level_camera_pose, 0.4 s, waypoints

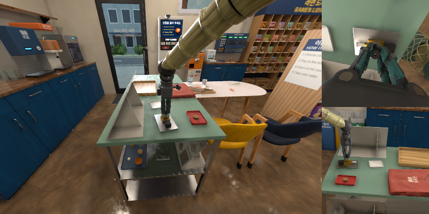R 27 335 539, -1 100 1, 7 1 -100, 23. Camera 441, 0 51 86, 100 0 0
R507584385499600501507501400023

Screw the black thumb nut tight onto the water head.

R506584385500600501455501411039
